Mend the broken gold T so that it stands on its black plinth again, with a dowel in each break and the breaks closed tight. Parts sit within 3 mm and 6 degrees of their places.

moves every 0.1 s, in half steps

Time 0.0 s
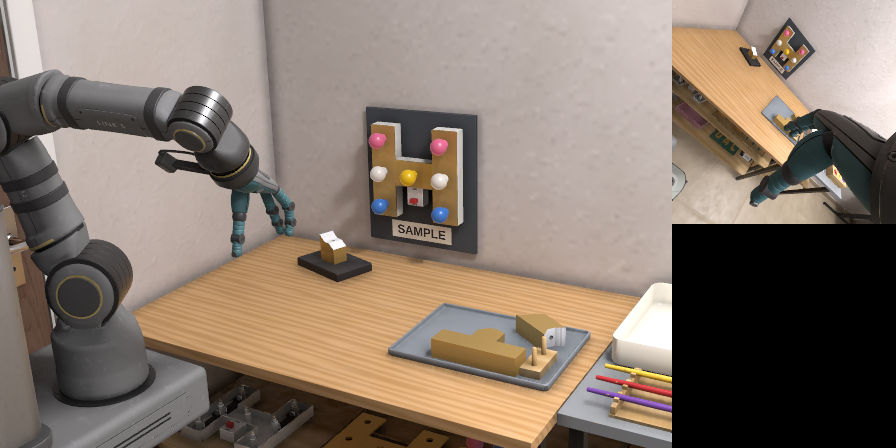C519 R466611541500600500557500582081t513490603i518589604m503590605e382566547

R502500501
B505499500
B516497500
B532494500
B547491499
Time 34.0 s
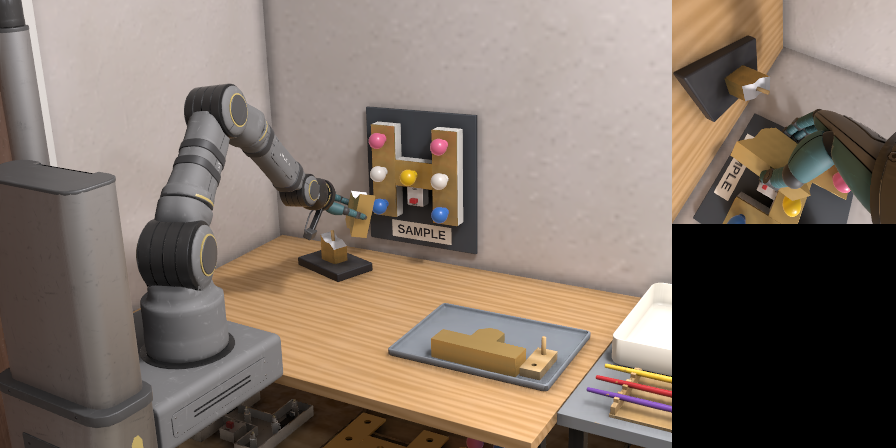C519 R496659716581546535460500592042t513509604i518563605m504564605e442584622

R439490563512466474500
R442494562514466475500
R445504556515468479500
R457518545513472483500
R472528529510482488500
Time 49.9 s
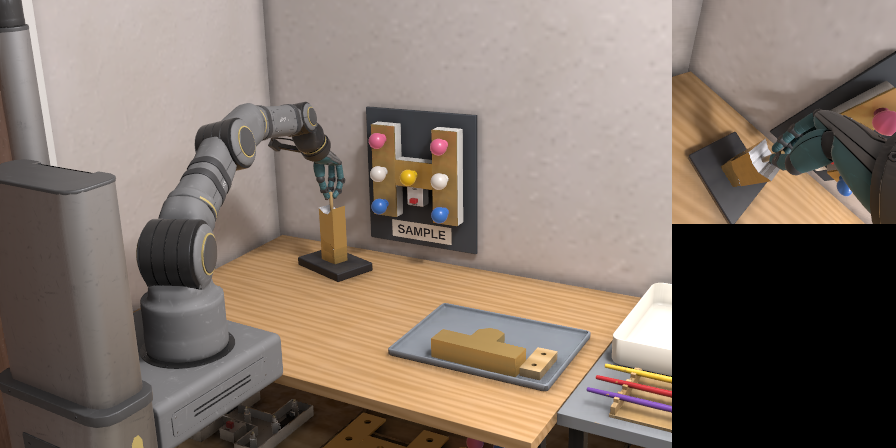C519 R483654730500600499560501580002t513531604i518545605m503546605e443601634

R502508499
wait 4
Rt500501500
Rt500499500i500501500m500501500
Rt500498500i500502500m500502500
Rt500497500i500503500m500503500
Rt500497500i500503500m500503500
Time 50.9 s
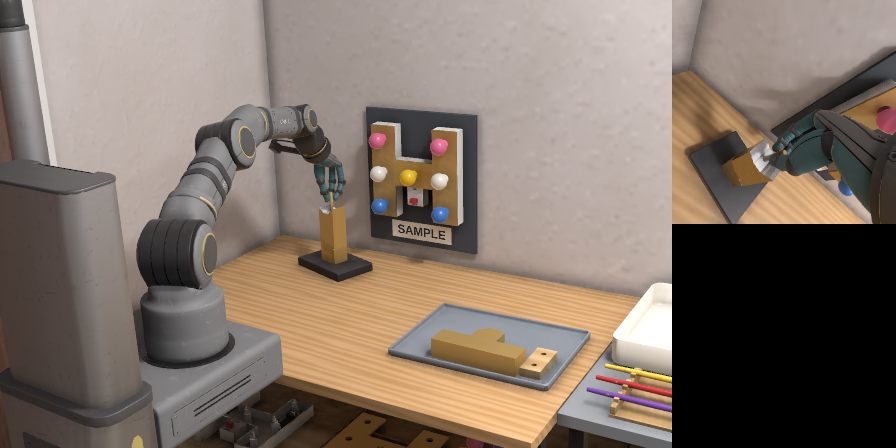C519 R484655730500600499560501580005t513530604i518547605m503547605e443601634

Rt500494500i500507500m500506500
Rm500506500
Ri500505500
hold
Ri500502500
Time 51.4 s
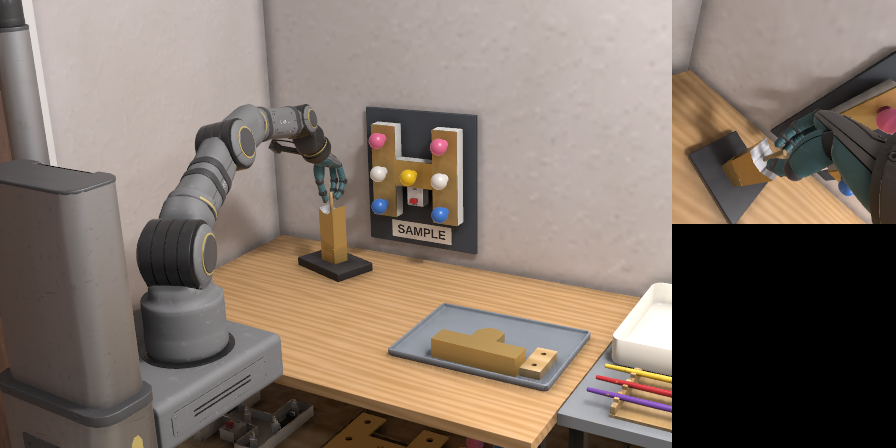C519 R484655730500600499560501580017t513524604i518554605m503554605e443601634

R500490500
R500480500
R501466498
R502456499
R502458499
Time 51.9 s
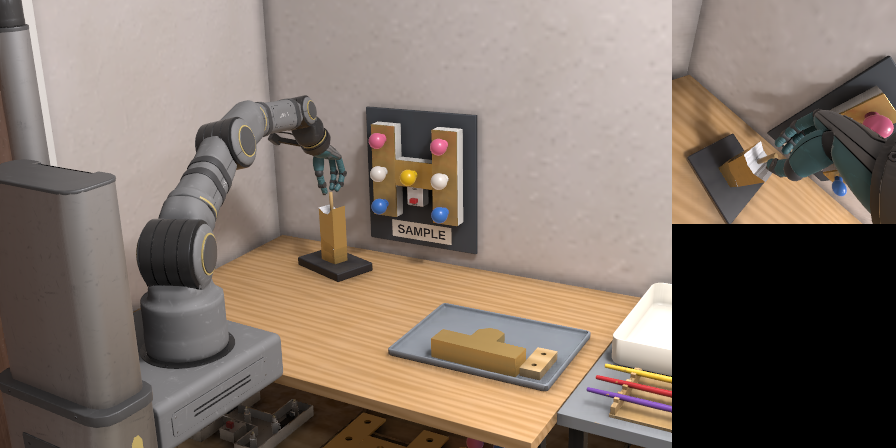C519 R483650730500600499560501580018t513524604i518555605m503554605e443601634

R501468498
R501482498
hold
hold
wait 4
Rt504502500i500504501m500501501
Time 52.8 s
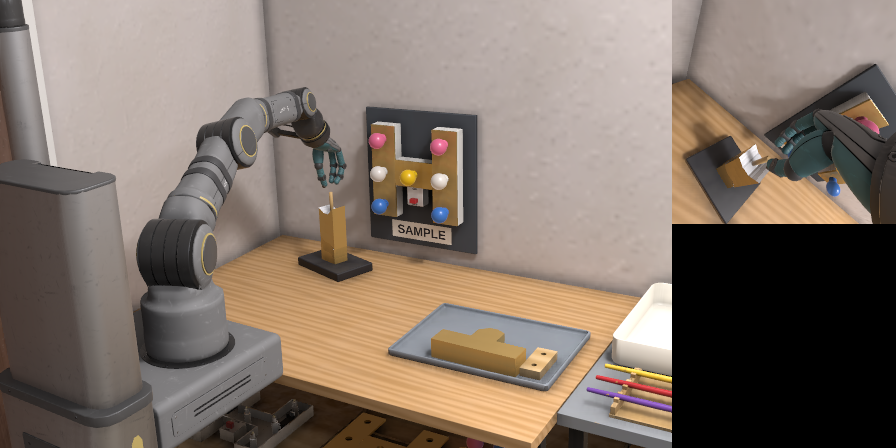C519 R483646730500600499560501580018t513524604i518555605m503554605e444601634

Rt523512498i501517502m500510503
Rt539528487i503544494m500538503
Rt539542474i503554483m500556494
Rt520549463i503545478m501560481
Rt498542466i502527481m501539480
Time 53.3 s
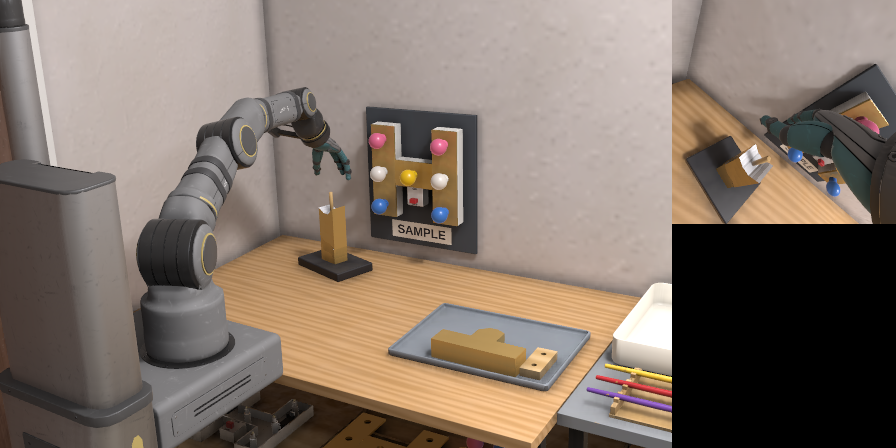C519 R483646730500600499560501580034t558561583i521607594m503607603e444601634

Rt491525479i501512489
Rt494510491i500502497m500505495
Rt498502498i499486508m500493505
Rt502498502i498466511m500473511
Rt503496503i498457504m500455507
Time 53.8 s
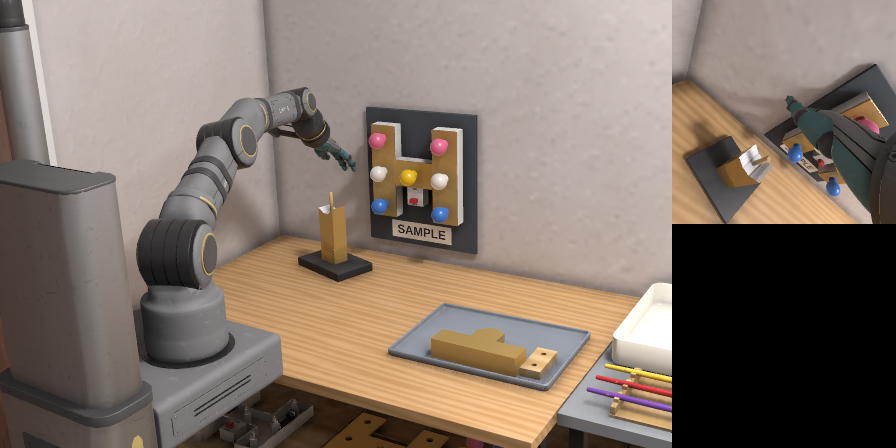C519 R483646730500600499560501580013t550585563i521604594m504616596e444601634

Rt504495504i498464495m500457500
Ri499481494
Ri500492496m500489496
Ri500497498m500495496
hold
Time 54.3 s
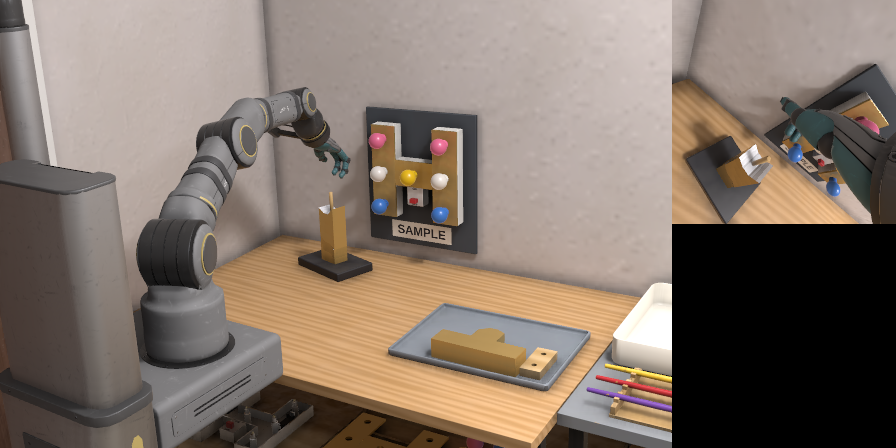C519 R483646730500600499560501580000t554580567i520568589m504573595e444601634

R502500501502500499500m500498498
R502502501504500499500
R503508505511502499500
R504512507518502497500
R505520512526504496500
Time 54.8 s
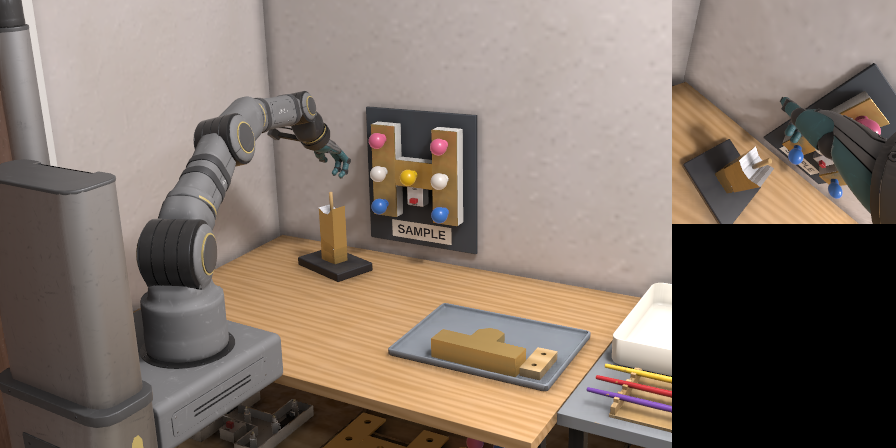C519 R484647731501600504560496580000t554580567i519567588m504571593e443598633

R508528515533504495500
R509534519537504495500
R508536521540504493500
R508538521540504491500
R507540519540504491500
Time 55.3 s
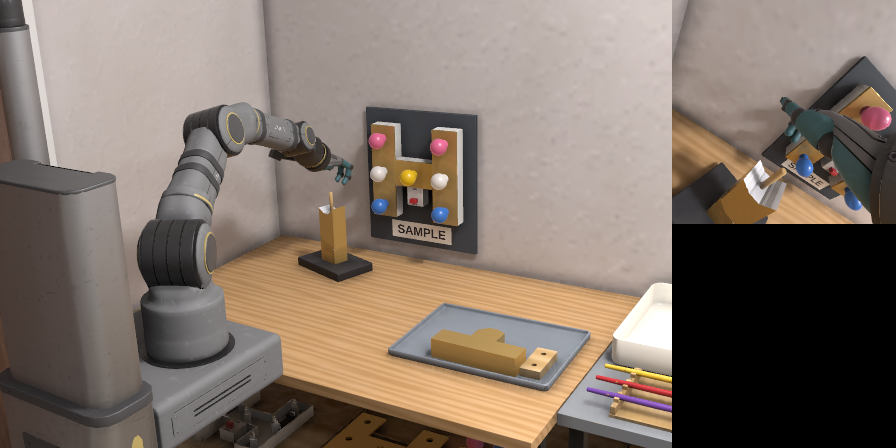C519 R485654736506595530562473574000t554580567i519567588m504571593e438595632

R507542517536504492500
R507546517533504495500
R505544512525504495500
R504538507516502496500
R501526502
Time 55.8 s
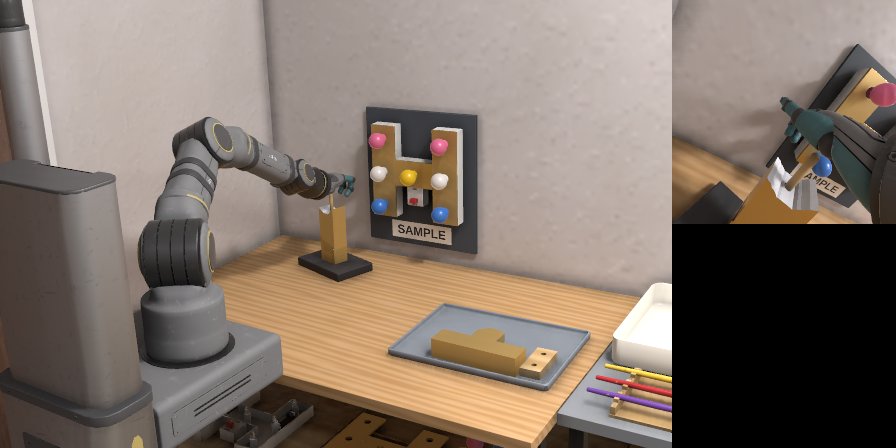C519 R486663740511586550562455564000t554580567i519567588m504571593e433602636

hold
hold
hold
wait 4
R501508496
R502514494
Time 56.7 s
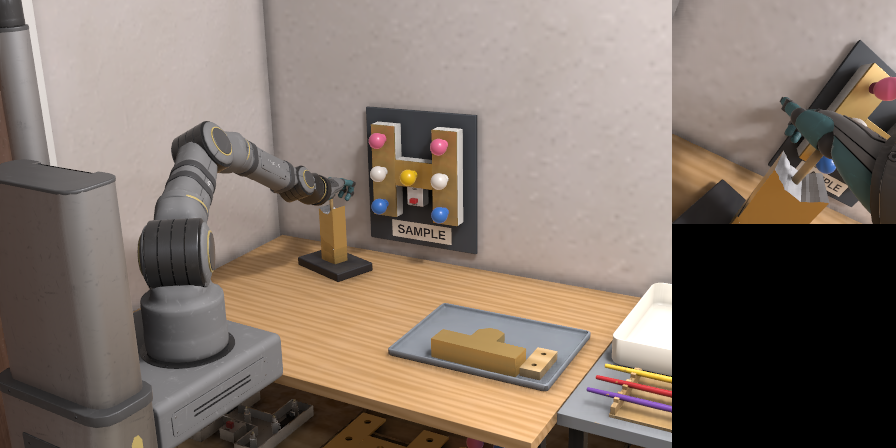C519 R486666740511586551562454564000t554580567i519567588m504571593e432604637

R502520494
R501518496
R500518500
R502518501
R503522503
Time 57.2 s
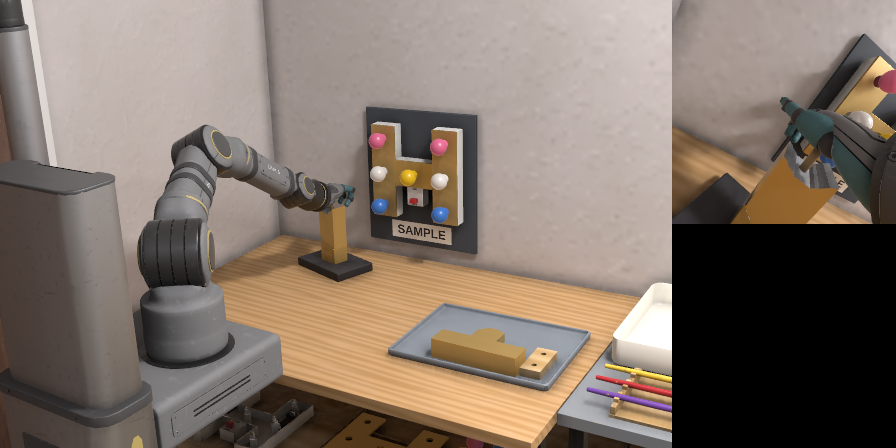C519 R486669740511586551562454564000t554580567i519567588m504571593e432606638

R504526501
R504528501
R504530499t499500500
R504526499502500501500
hold
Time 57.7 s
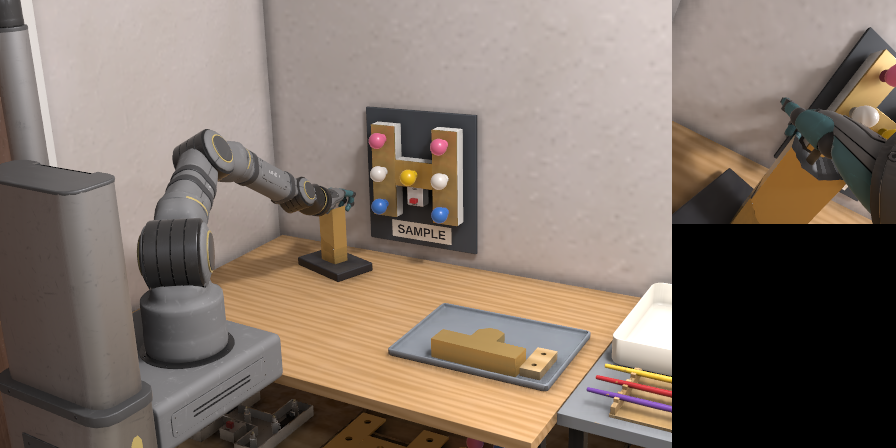C519 R486671740511586550562455564000t554580567i519567588m504571593e432608638

hold
Rt501500500
hold
hold
R504518501
R504522501
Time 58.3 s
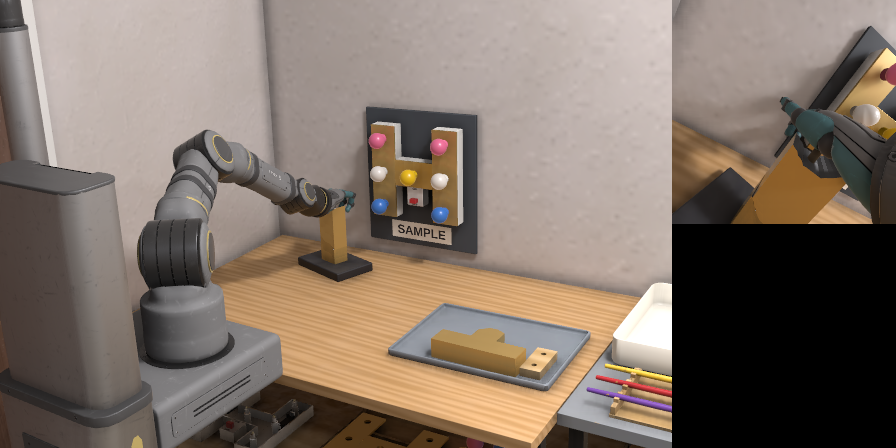C519 R486672740511586550562455564000t554580567i519567588m504571593e433608638

R504524499
R504526499t499500500
R504526499
R504526501
hold
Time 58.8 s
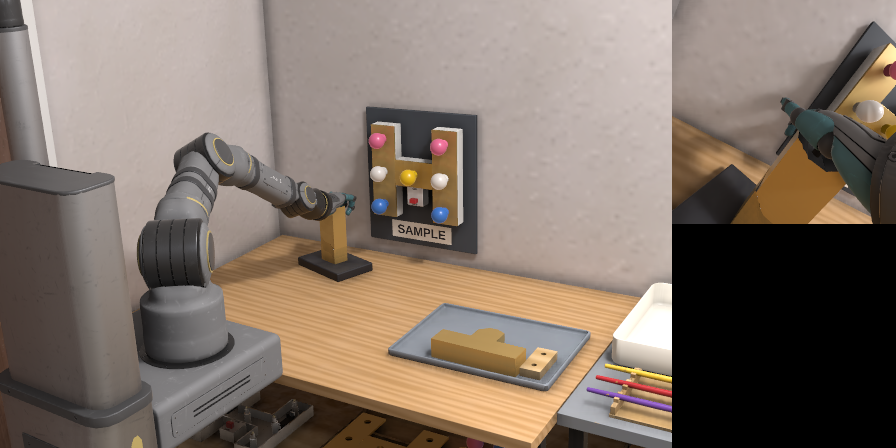C519 R486674740511586550562455564000t554580567i519567588m504571593e433609639

hold
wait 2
R502510499
R502494499
R503468497
R505442491502502501500
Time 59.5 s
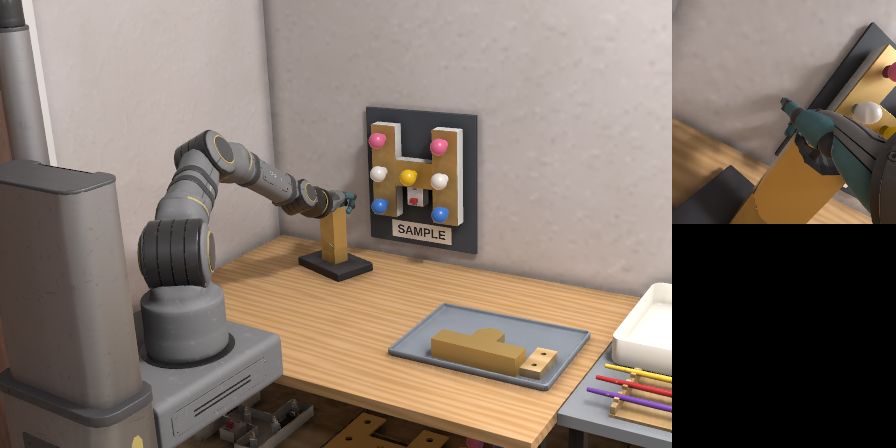C519 R487671740511586550562455564000t554580567i519567588m504571593e433608638

R512430460499510502500
R521438425497520503500
R528460394494528506500
R533474378494532506500
R537484371493534508500
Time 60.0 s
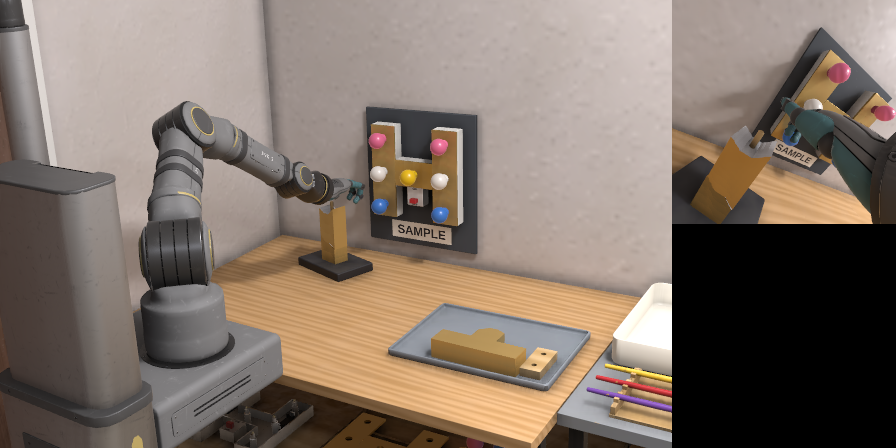C519 R491662725515587546571458556000t554580567i519567588m504571593e426594632

R540488368491534508500
R540492368491534510500
R542494369491536510500
R544494369493536510500
R546496370493536510500
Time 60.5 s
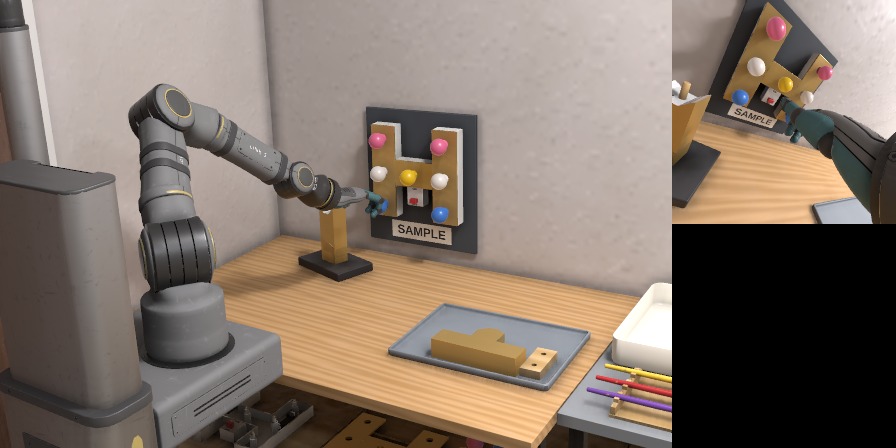C519 R500660694519591536587467536000t554580567i519567588m504571593e419585624

R550496371495536511500
R551500373494538513500
R555502375494538513500
R557506375494538513500
R561508376495538511500
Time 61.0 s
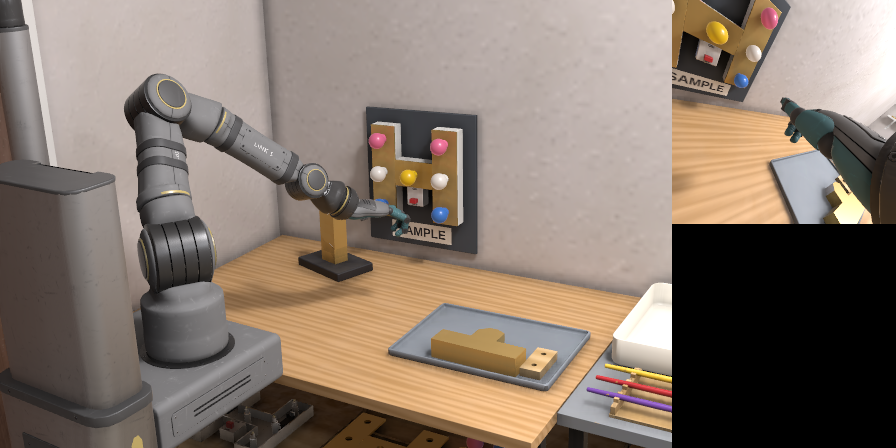C519 R511660667520594528596476512000t554580567i519567588m504571593e419580619

R564512379497540511500
R569516383498540514500
R574520387498540514500
R579524392498540514500
R584528396500542515500
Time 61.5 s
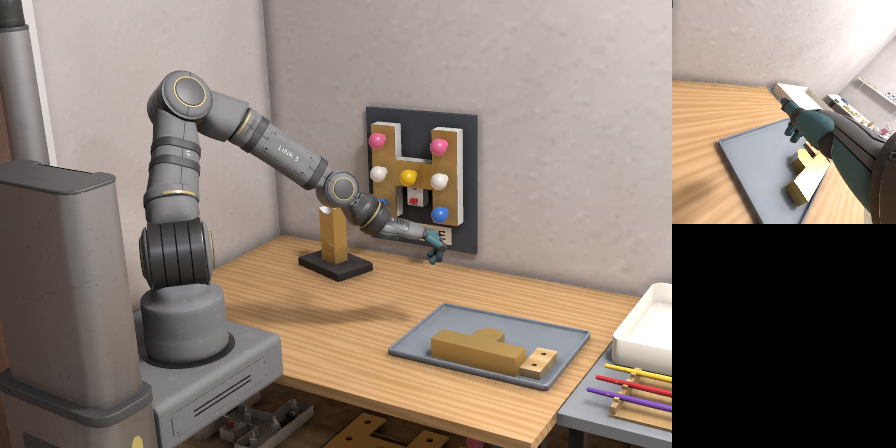C519 R527664642517596520598486484000t554580567i519567588m504571593e428579619

R587534401500542513500
R590536402502542513500
R590538404502542513500
R589538408504540514500
R579542419503536511500
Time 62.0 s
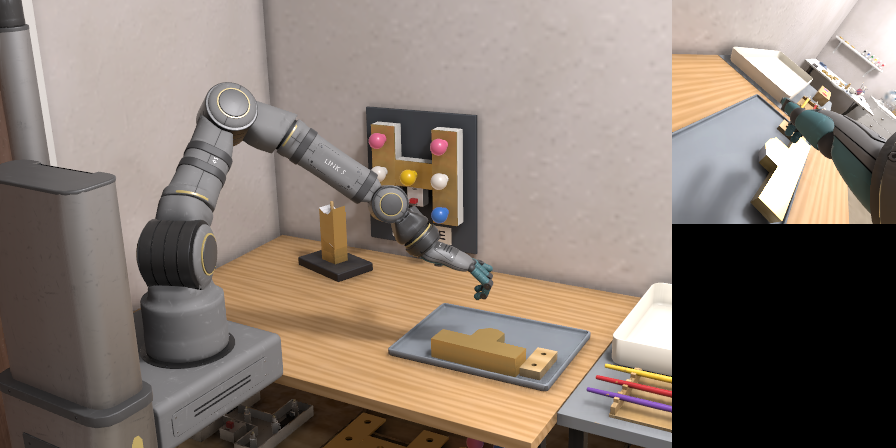C519 R544671624514597518590495457000t554580567i519567588m504571593e447585623

R566546434503530509500
R544542459503520505500
R527534479
R512520493500504500500
R504512499
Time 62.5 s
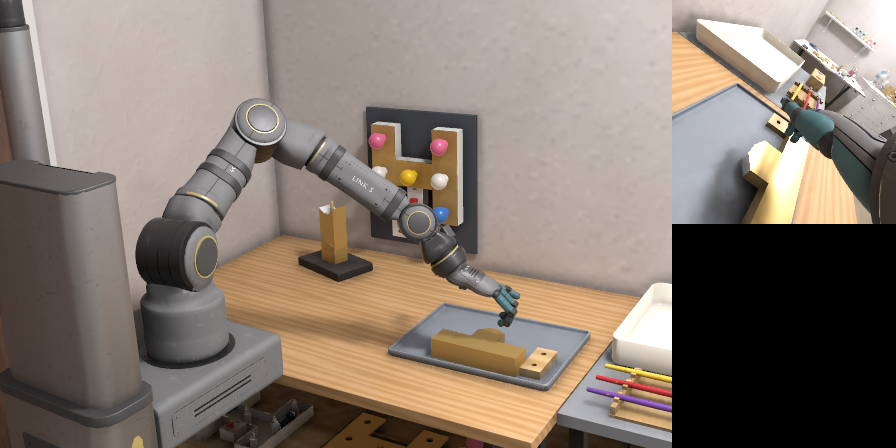C519 R553679615512598517583500444000t554580567i519567588m504571593e458593623

hold
hold
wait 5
R499500502
hold
hold
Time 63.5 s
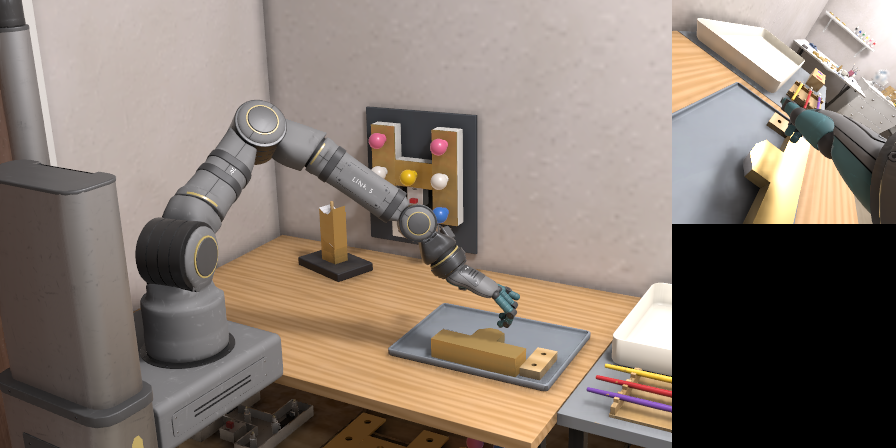C519 R553680615512598517583500444000t554580567i519567588m504571593e458593624

hold
Rt501500500
Rt506492505i500502505m500501501
Rt510469520i499509513m500504505
Rt496443534i499517516m500510509
Rt466424533i499518511m500515510
Rt452434520m500514507
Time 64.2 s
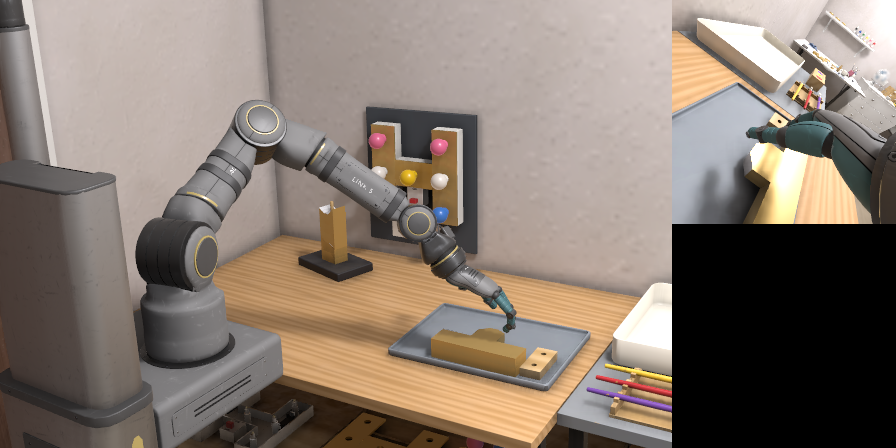C519 R553680615512598517583500444053t546520603i519587605m504583603e458593624

Rt462458506i499505500
Rt481479497m500504501
Rt490492498
Rt494503500i500497501m500496500
R502506501t496511501i500492501m500490500
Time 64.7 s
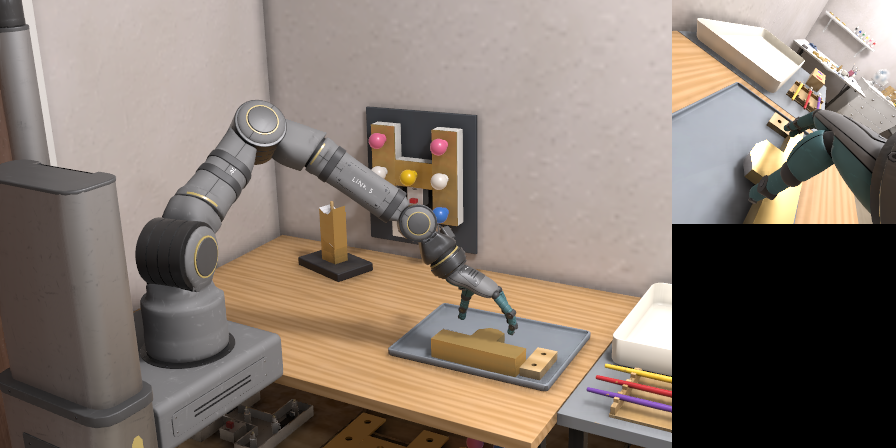C519 R553680615512598517583500444081t514491604i518589604m504589605e458593624

R502512501t498513501i500488501m500487500
R503524503t499505500i500490500m500488500
R505532506t499503500m500494501
R505538506t500502500i500505499m500499500
R505540506t500508500i500502500m500498500
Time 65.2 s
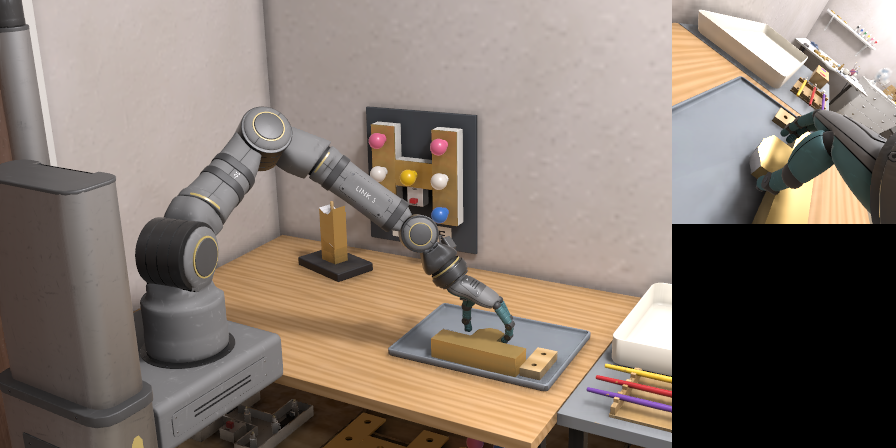C519 R554686616512598517583500444062t513503605i518578606m504576605e460596625

R505532506t500504500i500496500m500495500
R503524505t500504500i500496500
R503512503t500503500i500497500m500495500
R502506501i500497500m500495500
Rt500503500m500495500
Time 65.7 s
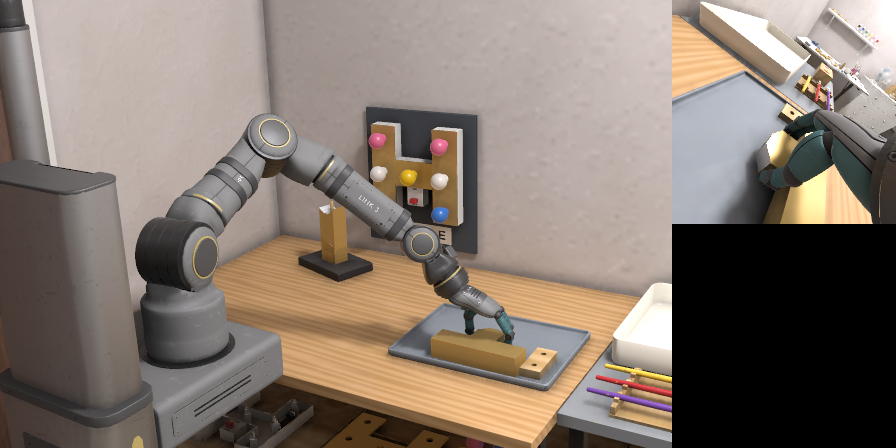C519 R554690617512598517583500444050t513509605i518574606m504569605e462600626

Rt500503500i500497500m500495500
Rt500499500i500496500m499500500
Ri500496500m500501500
Ri500496500
Ri500496500
Ri500495500
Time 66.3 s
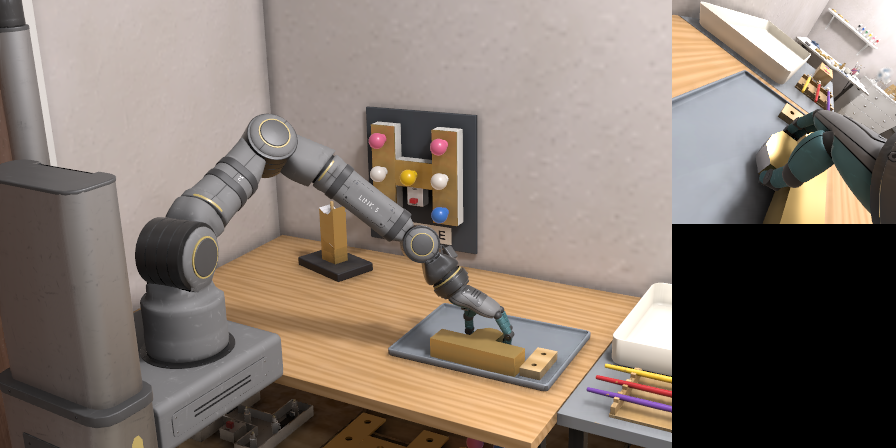C519 R554690617512598517583500444047t513508605i517567606m504568606e462600626

Ri500495500
Ri500499500m500499500
Rt500507499i500497499m500497499
Rt501513499i500495499m500496499
Rt501515499i500492499m500496499
Rt501513499
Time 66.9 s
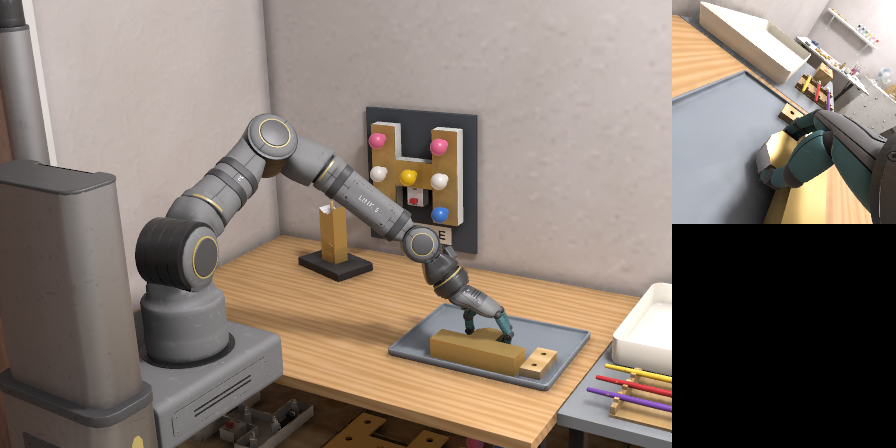C519 R554690617512598517583500444044t513510604i518566605m504567605e462600626

Rt501514498i500489498m500494499
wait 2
R500486500
R500472500
R499450504500496500500
R495436509498492501500
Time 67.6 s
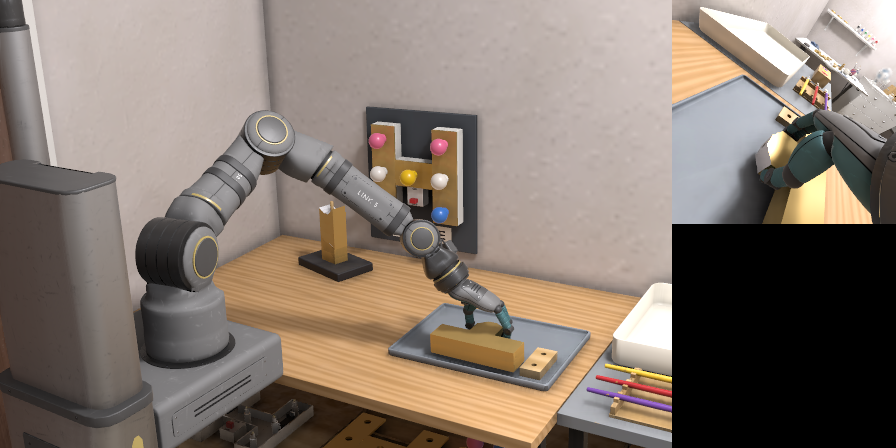C519 R554686617512598517583500444043t513510604i518565605m504565605e460597625

R486432525492482506500
R478442539487474509500
R471458554482464511500
R467472559479460508500
R467480561479458508500
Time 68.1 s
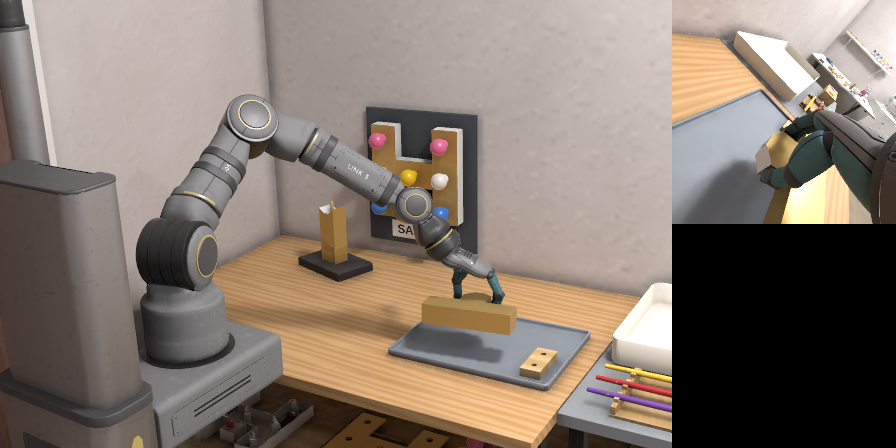C519 R550676624505599511591500459043t513510604i518565605m504565605e454590624

R464482562477458508500
R465482560477458506500
R465482560477458506500
R465482560478460504500
R464482562479460502500
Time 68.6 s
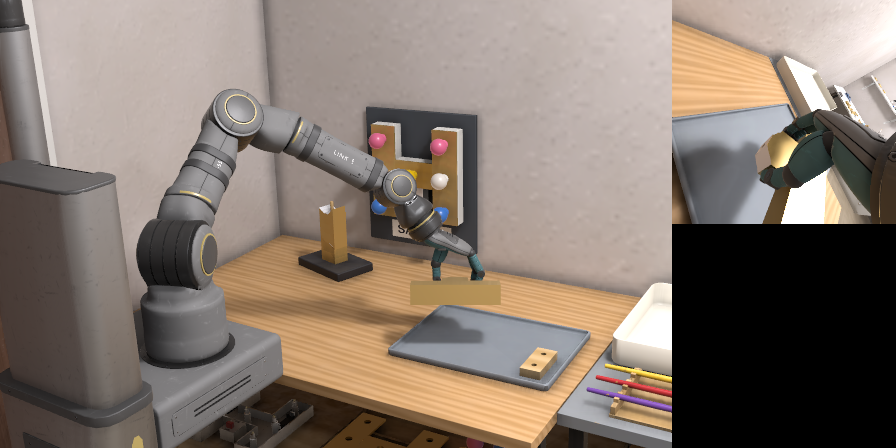C519 R542671637500600493600500492043t513510604i518565605m504565605e448588625

R464482562477460499500
R465482560477458499500
R465484560478458497500
R463484560478458497500
R463484560478458496500
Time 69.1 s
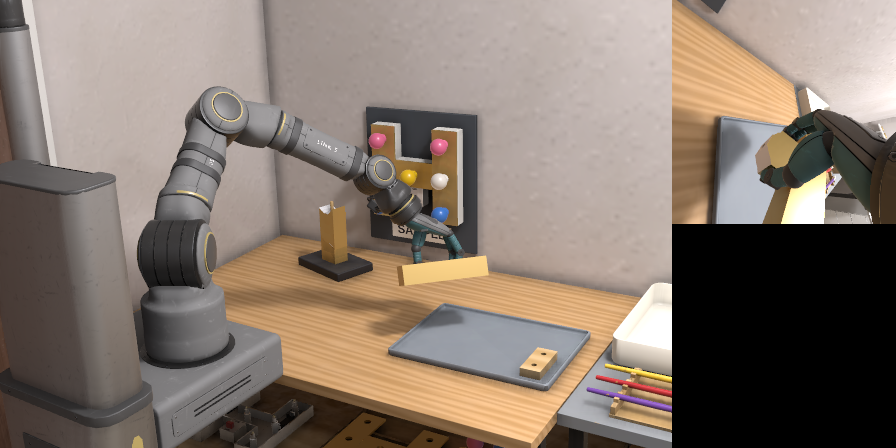C519 R534668650506597477597500523043t513510604i518565605m504565605e441587626

R463482560479460494500
R463482560480460492500
R463482560480460490500
R461484559480458490500
R462484557481458488500
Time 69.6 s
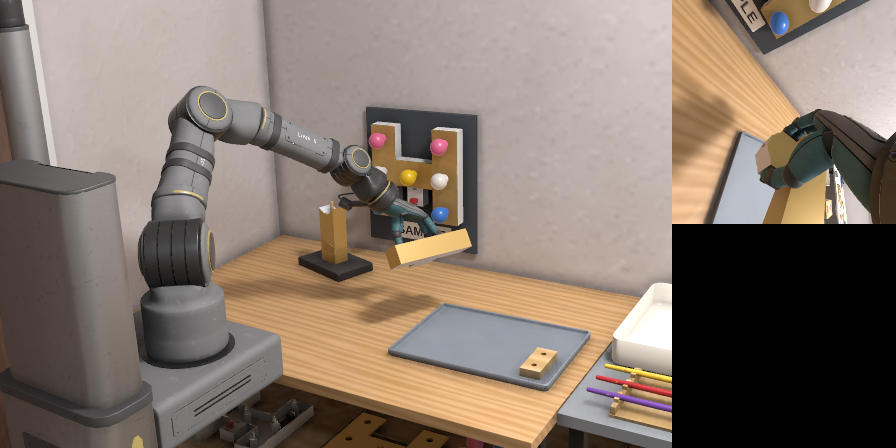C519 R526664663521592466586500551043t513510604i518565605m504565605e434587627

R462484557481458486500
R462484557482458484500
R462484557484460485500
R462484557484460485500
R462484555486460483500
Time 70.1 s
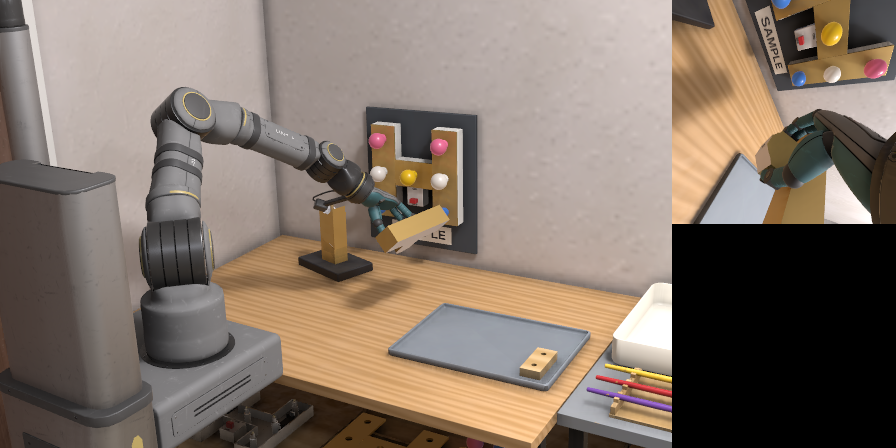C519 R518660675542583463566500575043t513510604i518565605m504565605e427587627

R462484555487458481500
R462484555487458479500
R462484555489458480500
R462484555489458480500
R463484553492458479500
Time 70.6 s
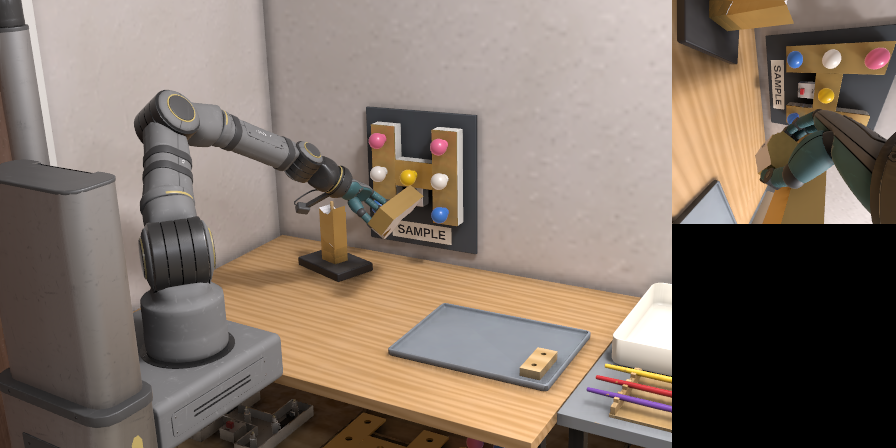C519 R510657687563573473540500592043t513510604i518565605m504565605e420588627

R463484553492458479500
R461484553494460477500
R463484553496460478500
R463486553496460478500
R465484552499458477500
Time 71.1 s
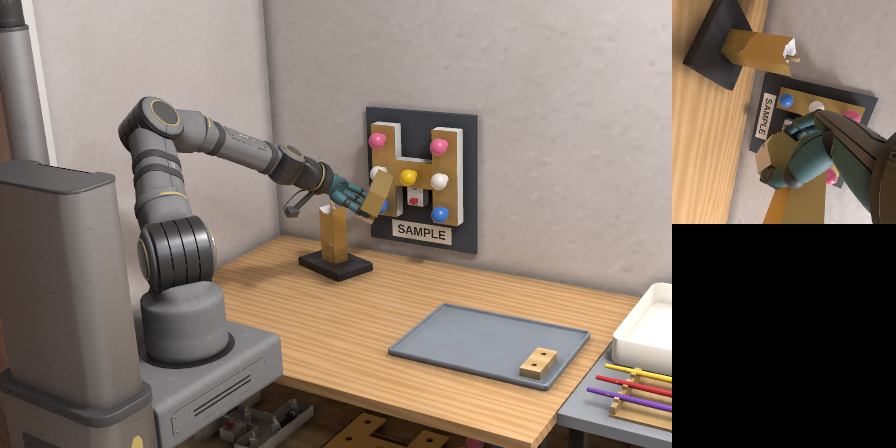C519 R502653700580560491511500599043t513510604i518565605m504565605e413591627

R465486552501458477500
R463484552503458478500
R463486552503458478500
R466484550503458478500
R467484553505458476500e484530510
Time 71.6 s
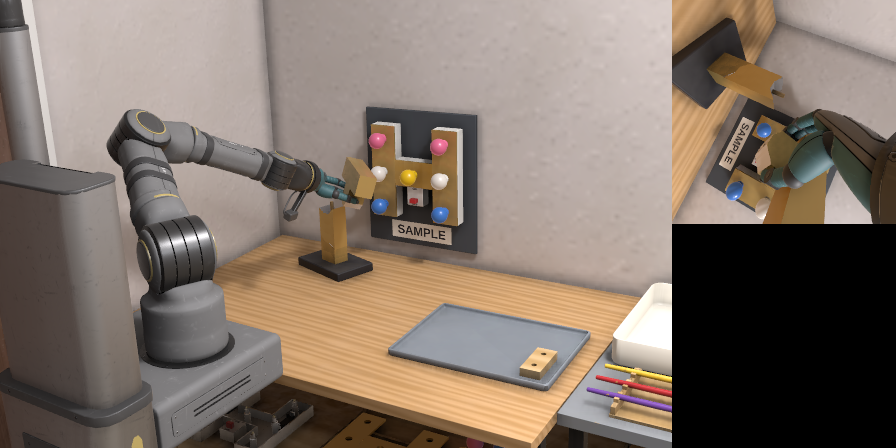C519 R495649712587545518480500598043t513510604i518565605m504565605e407596629

R467484553507458477500
R467486553509460478500
R468486551510460480500
R468488549510460480500
R474498544512462483500
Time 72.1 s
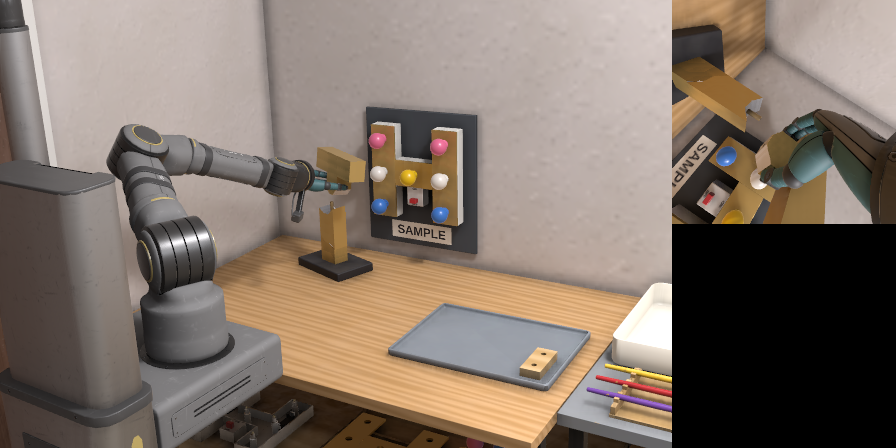C519 R487646724584530546452500587043t513510604i518565605m504565605e405603632

R478512539511468485500
R486526527507478490500
R492530514504486495500
R499522504
hold
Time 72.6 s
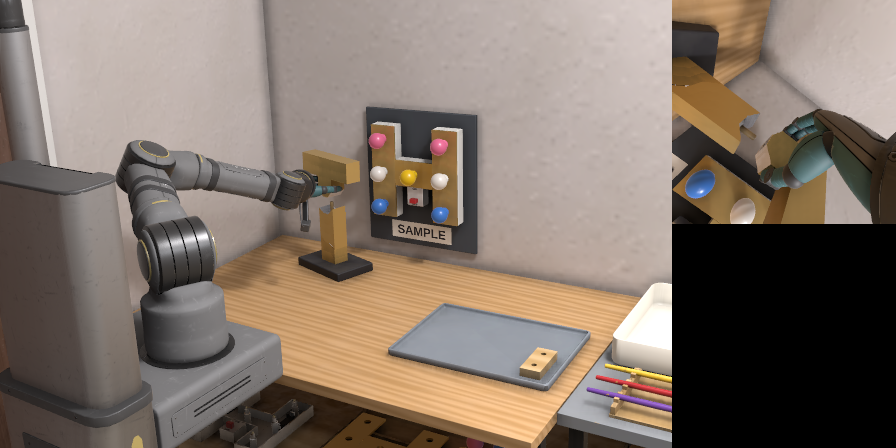C519 R483650730577521561438500578043t513510604i518565605m504565605e407610635

R500504500
hold
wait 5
R504498499
hold
hold
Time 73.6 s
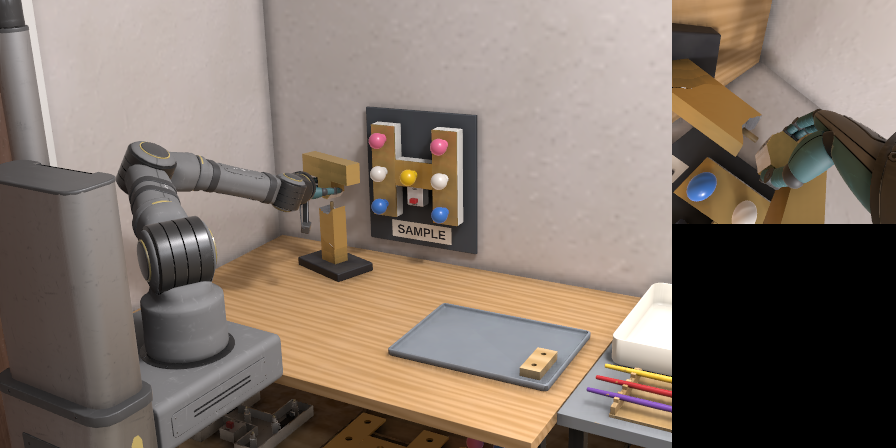C519 R483650730576521561438500578043t513510604i518565605m504565605e407611635

hold
R503502497502500499500
R503508497505500497500
R501514498
R500520500
R500524500
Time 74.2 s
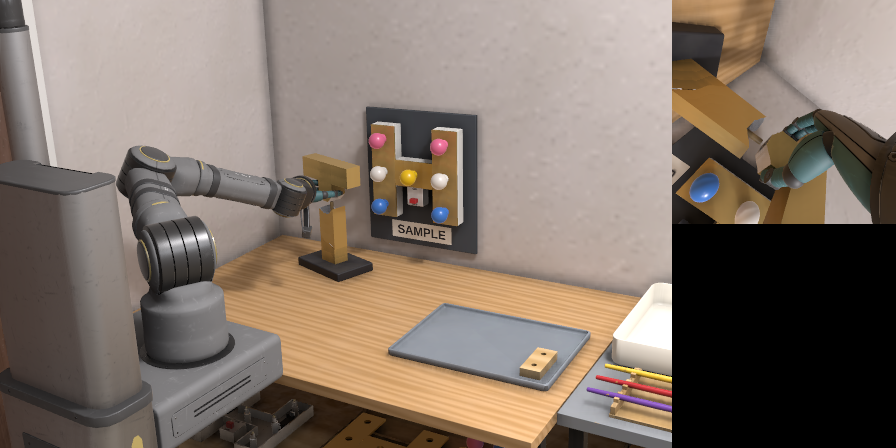C519 R483652730577519561438499578043t513510604i518565605m504565605e407613636

R502526499502500501500
R502528499
R502528499
R502526499
R501520498
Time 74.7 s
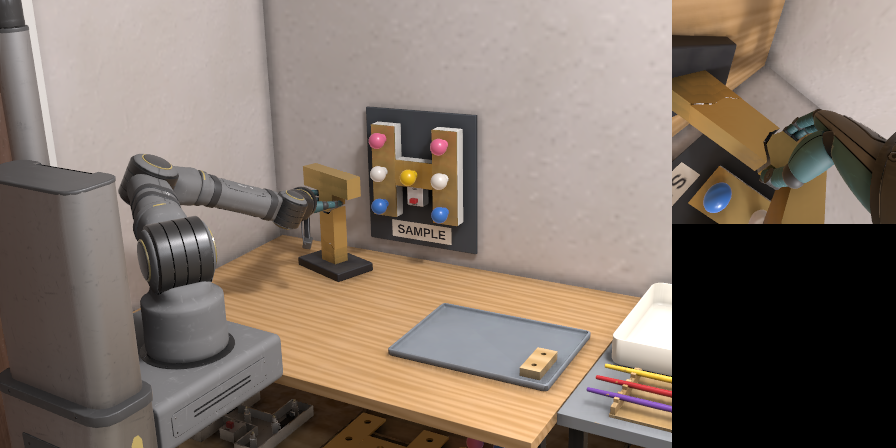C519 R483657730577518561438498578043t513510604i518565605m504565605e407617637

R501512498
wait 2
R502504499
Rt504515499i499491499
Rt503511499i499493499m500496499
R502502501t501504500i500498500m500499500
R502500501t500499500i501500500m500501500
Rt500499500i501501500m500501500
